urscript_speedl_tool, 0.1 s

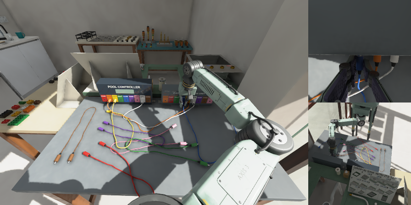R 180 466 565, 0 99 17, 100 0 -2, 13. Base. Camera 516, 0 63 78, 100 0 0

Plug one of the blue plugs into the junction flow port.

speedl(in_tool([0.029, 0.003, 0.007, 0.02, 0.07, 0.00]), a=5)
rq_move(255)
set_base([0.000, 0.000, 0.00])
